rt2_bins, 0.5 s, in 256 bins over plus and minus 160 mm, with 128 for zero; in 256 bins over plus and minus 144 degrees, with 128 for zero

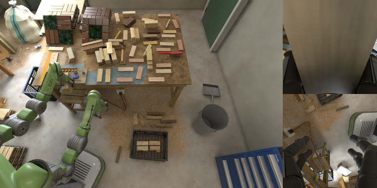R 560 -148 932, 0 0 -100, -100 0 0, 90, tips 18 -53 147, 18 53 147, -18 53 147, -18 -53 147. L 660 264 898, 0 0 -100, -58 81 0, 43, tips 18 29 145, 18 -30 146, -18 -31 146, -18 29 146. Base. Camera 289 -597 2091, 42 17 -89, 41 -91 2

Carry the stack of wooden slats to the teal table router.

0 128 128 128 128 128 128 73 128 128 128 128 128 128 128 128 128 128 128 128 128 128 128 128 128 128 197 128 128 128 126 128 128 126 128 127 126 128 128 137 143 128
